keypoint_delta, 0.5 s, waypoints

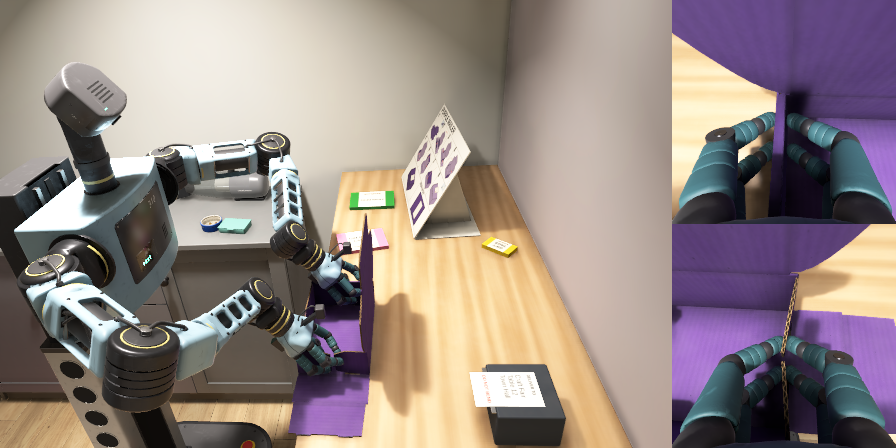R -78 763 740, 63 78 -3, -5 0 -100, 0, tips 19 -5 130, 19 7 130, -19 6 130, -19 -6 130. L -13 755 948, 67 74 -2, -8 4 -100, 7, tips 19 10 127, 19 -14 130, -19 -14 130, -19 10 126. Base. Camera 1643, -5 51 86, 100 9 0

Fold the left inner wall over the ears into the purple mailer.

R501507500500499501500499501t499523485i501464473m501466474r501534475 L500501500501500505500501496t500498500i500502499m500502499r500497499 B500500500
